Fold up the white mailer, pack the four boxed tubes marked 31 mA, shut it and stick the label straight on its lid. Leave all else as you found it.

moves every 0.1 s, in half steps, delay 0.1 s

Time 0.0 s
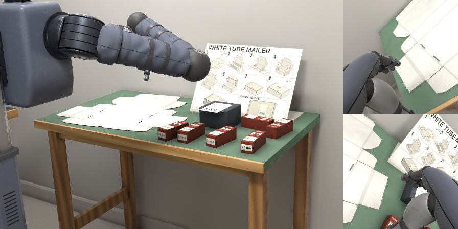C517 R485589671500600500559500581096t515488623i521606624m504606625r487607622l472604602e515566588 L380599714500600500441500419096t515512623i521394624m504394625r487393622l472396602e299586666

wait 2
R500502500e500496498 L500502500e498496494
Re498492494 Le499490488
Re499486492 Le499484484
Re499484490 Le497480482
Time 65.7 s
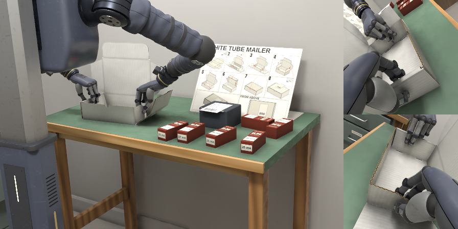C517 R468630702475595483417488555000t514540623i523551624m501553626r490543556l478542550e523562630 L412628728518598493410519540011t515465623i523440624m506439623r490460561l479460555e329581690

L494548494507500520500r500499497l500500498
L492552494505500518500
L492556496
R502522498 L490556495r499499498l500499498
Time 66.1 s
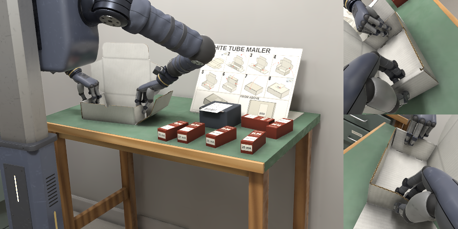C517 R468630702475595483417488555000t514540623i523551624m501553626r490543556l478542550e523562630 L413629728508600499409508541011t514466623i523441624m506440622r490459558l479460553e329580692

Re500500500
R501504508498500500500 L501506508498500500500
Lr500498499l500499499
R501506508
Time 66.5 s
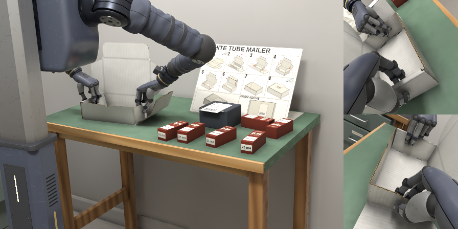C517 R468630702475595482417488555000t514540624i523551624m501553626r490543556l478542550e524561630 L413628728509600498409509541011t515466623i523440624m506440623r490458556l478459551e329580692

hold
hold
hold
hold
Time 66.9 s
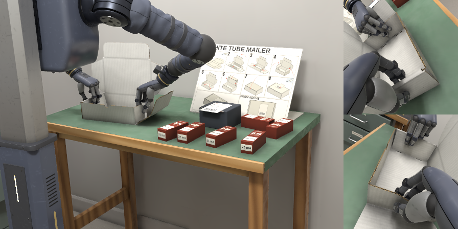C517 R468630702474595482417488555000t514540624i523551624m501553626r490543556l478542550e524561631 L413628729509600498409509541011t515467623i523441624m506440623r490457556l478458550e329580692

hold
L496526500500498506500t501485495i499505498
L494538496501496510500t500489496i499503499m499503499
L490544493t501491497m500502500
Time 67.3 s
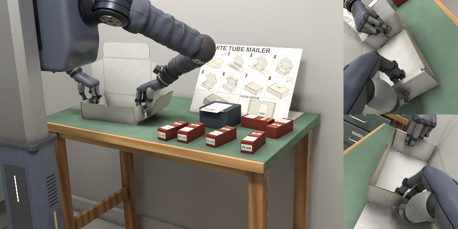C517 R468630702474595482417488555000t514540624i523551624m501553626r490543556l478542551e524561631 L413628728507600498409507541011t515467623i523441624m506440623r490457556l478458550e329580692

L488550493t501493498i500501500m500501501
L488554493t502494499i500500501
L488554493m500500502
Lt502495499l500500501
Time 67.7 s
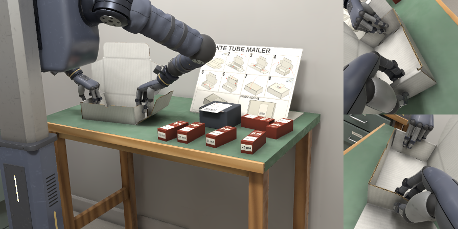C517 R468630702474595482417488555000t514540624i523551624m501553626r490543556l478542551e523561631 L413631728507600500409506540015t513468623i523439625m506439623r490457555l478458550e329581691

L488538497498500506500i500502500r500501501
Lt502495500
Lr500501502l501501501
L490536497t503493499m500502501l501501502
L494530502t503485495i499506498m500506499r500501503
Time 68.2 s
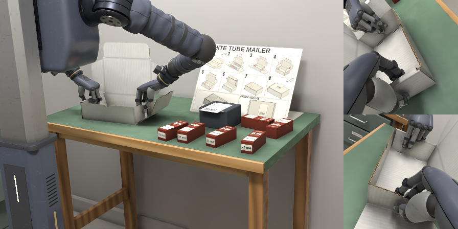C517 R468630702474595482417488555000t514540624i523551624m501553626r490543556l478542551e523561631 L413631728506600500409506540015t513468624i523439625m506439623r490457556l478459552e329581691

L498522506496498504500t504477491i499511496m499510497r500500502l501500501
L497516508492498497500t504477491r500500501l500499499
L496512508491498489500i499510497r500499499
L494510508491498485500
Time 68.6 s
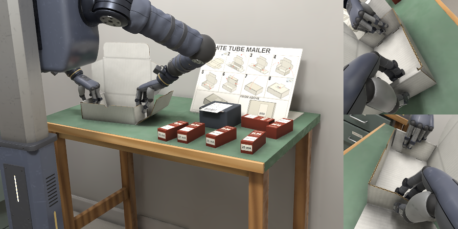C517 R468630703474595482417488555000t514540624i523551624m501553626r490543556l478542551e523561631 L413631728507600498409507540014t514468623i524440624m506439623r490457557l478459553e330581691

L494510508491498485500m500509497l500500499
L492510507493498486500
L492510507493496488500
L494510508495496492500
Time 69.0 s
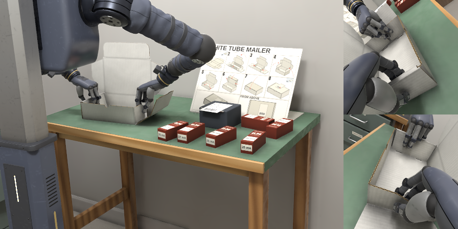C517 R468630703474595482417488555000t514540624i523551624m501553626r490543556l478542551e524561631 L413631728519598493411520540014t514467623i524439625m506439624r490456557l478458551e329582689

hold
Lt503478492i498511496m499511495
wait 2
L498512506t501489497i499506498m500506498
L500512504t500500499i501500500m501500500r500500501
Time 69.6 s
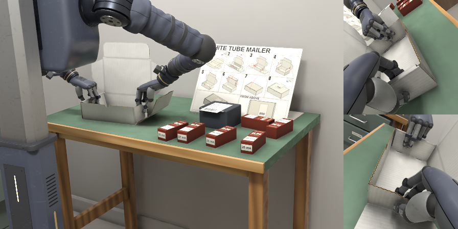C517 R468630703474595482417488555000t514540624i523551624m501553626r490543556l478542551e524561631 L413631728521597492411523540014t514467623i524439625m506439624r490456557l478458551e329582689

L500512504t500501500i500498500m500498500r500500501
Lt500502500i500497500m500497500
Lt500503500i500497500m500497500
L500512504500498502500i500497500
L502514502516494507500m500499500
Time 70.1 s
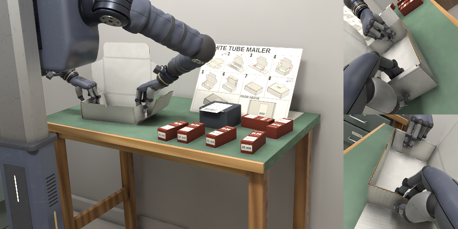C517 R468630703474595482417488555000t514540624i523551624m501553626r490543556l478542551e523561631 L413631728522597492411523540020t514470623i524436625m506435625r490455557l478458551e329582689

L502516498533490512500r500501500
L502516496543490513500r500500501
L504516494545490513500
Rt503527488 L504514496545490513500
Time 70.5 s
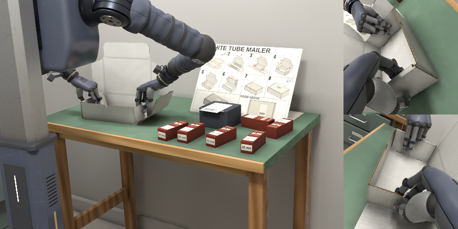C517 R468630703474595482417488555000t514540624i523551624m501553626r490543556l478542551e524561631 L413632729516598514408509539023t514472623i524434625m506434625r490456556l478458551e324582686

L504512496545490511500
L504512496547490511500
L504512498545492511500i500501500
L502508502530494506500
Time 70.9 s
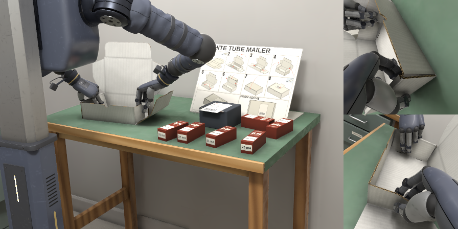C517 R468630703474595482417488555000t514540624i523551624m501553626r490543556l478542551e524561631 L414634729505589546406488533023t514472623i524433625m506434624r490456557l478458551e321584679

L500504504
hold
Lt501498500
hold
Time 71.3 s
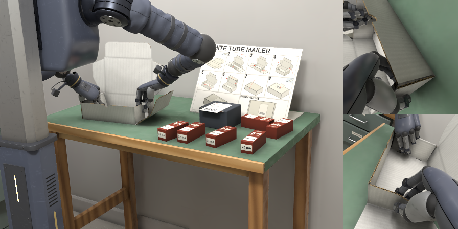C517 R468630703474595481417488555000t513540624i523551624m501553626r490543556l478542551e523561631 L414634729502582557406482529024t514473623i524434625m506434625r490456557l478458551e321586676

Lt501502501i500498501m500503501r500504509l501502509
Lm500504501
Lm500501500
Lt501492498i499504499m500502498r500500501l500500501
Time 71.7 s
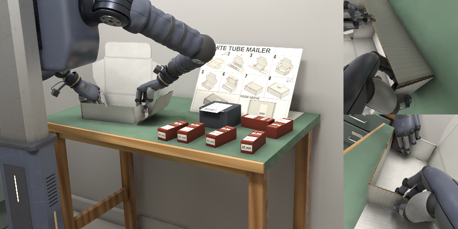C517 R468630703474595481417488555000t513540624i523551624m501553626r490543556l478542551e523561631 L415634729502582557406482529026t515475624i524433625m506435626r490459564l479461558e321586676

Lr500500498l500500499
L498504506502498502500i499505499m500503499l500500498
L496502506504496502500t500494499m500504499r500500498
L494502506t500493499i500506499m500505499r500500498l501500498
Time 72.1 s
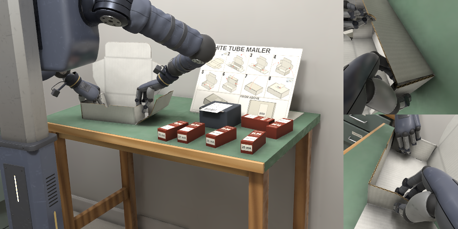C517 R468630703474595481417488555000t513540624i523551624m501553626r490543556l478542551e523561631 L414634729501582558406481529023t515472623i524433625m507435625r490460564l478461558e322586676

Lt500492498m499506498
L494504508t500492498i499507498m499507498
Lt500491498i499508498r500499499
hold
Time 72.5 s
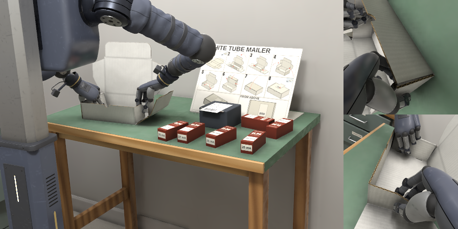C517 R468630703474595481417488555000t513540624i523551624m501553626r490543556l478542551e523561631 L414634729501582558406481528022t515470623i524433625m506435625r490460563l479461557e321586676

L494502508500500500500t501489498i499508498m500508498r500500499l500499499
L492502507493508490500t501488497i499509498m500509497r500500499
L489502509483516477500
L485502509480520471500t501485495i499511497m500510496r500500499l500500499e462458526
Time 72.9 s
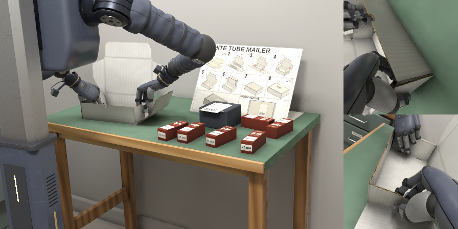C517 R468630703474595482417488555000t513540624i523551624m501553626r490543556l478542551e523561631 L414634729505583556406484531020t515470624i524434625m506436625r490459561l479460556e320585677

L483504511478520469500t501482494m500507497e471464520
Rt504527487m504487492 L483506513478518469500t501479494
L485508515480516471500t503477493m499505498r500502500l500500499
L489510511485510479500t503474492i499505498r500502500
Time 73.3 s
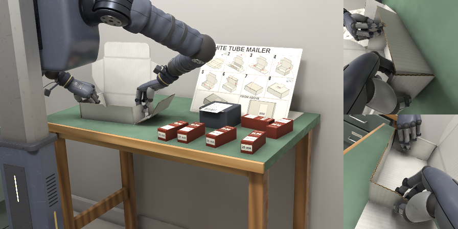C517 R468630703474595482417488555000t514540624i524553624m502552626r490543556l478542551e523561631 L413633729529586541412508546018t514474624i523441624m506443623r490455561l479460555e314577682

Lt503473491i499507498m500506498
Lt502475492i498510497m500509497r500502500
L498514504496498496500t502475491m500510495
Lt502474491i498511496l500499499
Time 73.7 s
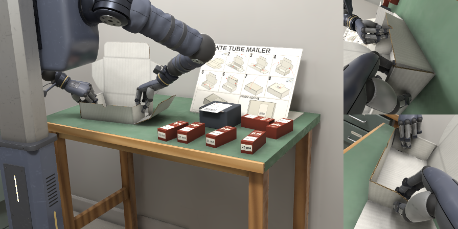C517 R468630703474595482418488555000t515541623i524553625m506553626r490543556l478542551e523561631 L413633730538585535415517550016t516471624i523440624m507442624r489455560l478460554e314577682

Lt502472490i498511496m499511495
R500506500t502520492i497490496m499489494
R500494506t500507498i499497499m500496498 Lt502470488i498512495m498511494r500502500
R499478510t500499500i500501500m500501500
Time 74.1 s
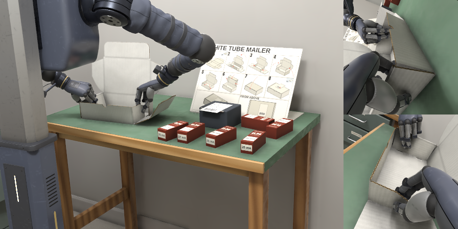C517 R468630703474595482418488555000t515541624i524553625m506553626r490543556l478542551e523561631 L413633730538585535415518549015t516471624i523440624m507442624r489455560l478459553e314577682

R497454510t500498500i501502500m501502500 Lt503469488i498513495m499513494r500501499l501500499
R497438508t500497500i500503500m500503500 Lt503468487i498514495m500513494
R491430509 Lt502467486i498515494r501501499
R481436515500506502500i500501500m500502500
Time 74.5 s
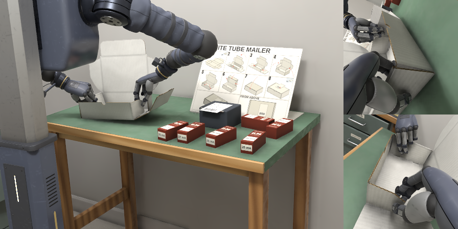C517 R467619705475595482417489555004t515537624i524556625m506556627r490543556l478542551e526555631 L412633730539585535415519549015t516471624i523440624m506442623r489456558l479459552e314577682

R462458530496530502500m500503499r500499502l501498502 Lt503465485m499514493
R447486543490554503500i500501500r500497504l500499503 Lt503464484i498515494r500501499l500499499
R443502548488562505500t500499500r500498506l500499504 Lt503463483m499515492
R445508547490560505500r500500504l500499503e490476533 Lt503462482i497516493r500501499
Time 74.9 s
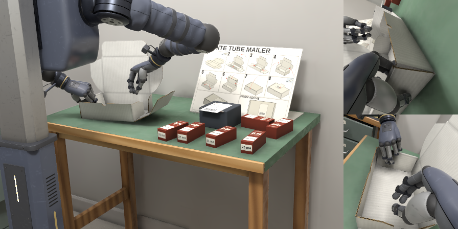C517 R460611710471594485431490571006t515537624i524557625m506558626r490541558l478541552e527552633 L412633730539585535415518549014t516470624i523440624m507442623r490456558l479459552e314577681

R447510543492556503500r500500503l501498504e484484535
R445512541492554503500m500499499r500500502l501499504e470522526
R445518543490554505500r500500502l501499503e457560515
R447530547490560505500r500500502l500500502e439578516
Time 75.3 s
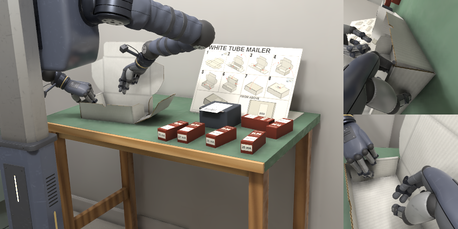C517 R448613719463593492466494594008t515536624i524558625m506559625r490541563l479539557e523552639 L412633730539585535415519549014t516470624i523440624m509442623r490456557l478458551e314577681

R447540553488568503500r500500502 Lt503463483m496517491r500500498
R446544555488572503500l500500501
R447546553490570503500e400562530
R451548545492556503500e406542530
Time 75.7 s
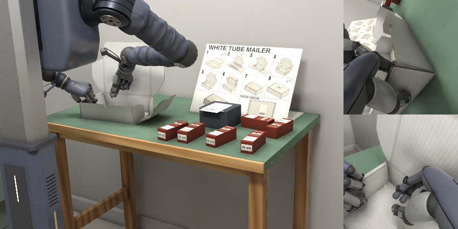C517 R436620730458591503512502599007t515536624i524558625m506558625r490541565l478539559e507568644 L413633730539585535415519549014t516470624i523440624m509442623r490456556l478458551e314578681

R458550537494538502500e418530525
R468550526496520500500
R477546517
R488538507
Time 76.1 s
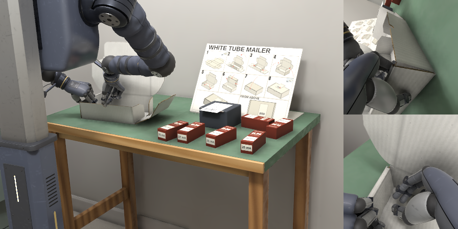C517 R426630738459590511540507591007t515536624i524558625m506558625r490541566l478539560e490575649 L413633730539585535415519549014t516470624i523440624m509442623r490456556l478458551e314578681

R496528500
R502514498 Lm496518490
hold
hold
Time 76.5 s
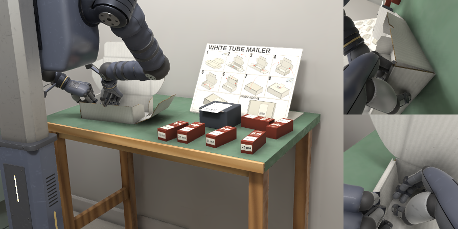C517 R425635738459590511541507591007t515536624i524558625m506558625r490541566l478539560e486577649 L412633730539585535415519549014t516470624i523440624m507442623r490456556l478458551e314578681

R500502502 L500512502t505464483m501516491r500501500
hold
hold
L500510502505492510500t502479493i499509497m503510495
